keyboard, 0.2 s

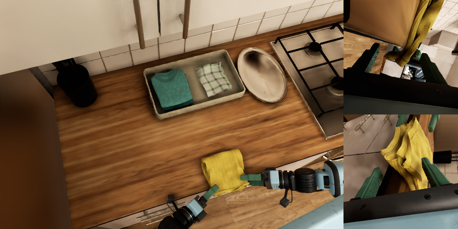R 289 1035 203, -92 38 7, -38 -92 4, 78. L 155 1035 158, 73 25 64, 19 -97 17, 78. Base. Camera 1944, 0 91 42, 100 -1 0

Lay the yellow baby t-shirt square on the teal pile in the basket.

R> a13 s4 L> d12 w3 e1
